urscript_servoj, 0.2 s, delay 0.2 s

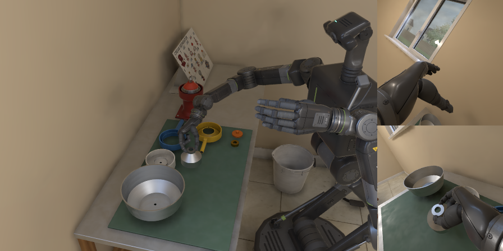R joints 60 46 -65 86 93 -35 32, 570 -117 125, -9 74 -67, 99 13 0, 17, tips 15 25 124, 15 70 125, 6 45 64, -10 41 57, -22 41 52. L joints 51 64 12 126 64 -65 95, 416 310 601, 66 -75 -10, -72 -59 -36, 96, tips 15 12 123, 21 -106 124, 4 -106 125, -13 -107 122, -28 -104 102. Torso joints 299. Base. Camera 718 999 1064, -10 -80 -59, -99 15 -3
servoj([1.0455, 0.8018, -1.1382, 1.5047, 1.6202, -0.6073, 0.5649]) # right
rq_move(209) # right
set_thumb([0.015, 0.025, 0.124]) # right
set_index([0.015, 0.070, 0.125]) # right
set_middle([0.006, 0.045, 0.064]) # right
set_ring([-0.010, 0.041, 0.057]) # right
set_little([-0.022, 0.041, 0.052]) # right
servoj([0.8987, 1.1129, 0.2044, 2.1957, 1.1252, -1.1264, 1.6518]) # left
rq_move(0) # left
set_thumb([0.015, 0.012, 0.123]) # left
set_index([0.021, -0.106, 0.124]) # left
set_middle([0.004, -0.106, 0.125]) # left
set_ring([-0.013, -0.107, 0.122]) # left
set_little([-0.028, -0.104, 0.102]) # left
set_torso([0.299])
set_base([0.000, 0.000, 0.0000])

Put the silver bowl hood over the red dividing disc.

servoj([1.1273, 0.9425, -1.0503, 1.5112, 1.8106, -0.7774, 0.4512]) # right
rq_move(248) # right
set_thumb([0.017, 0.041, 0.120]) # right
set_index([0.017, 0.054, 0.121]) # right
set_middle([0.006, 0.046, 0.063]) # right
set_ring([-0.010, 0.042, 0.057]) # right
set_little([-0.022, 0.042, 0.051]) # right
servoj([0.8972, 1.1124, 0.2053, 2.1964, 1.1246, -1.1264, 1.6516]) # left
set_base([0.000, 0.000, 0.0003])
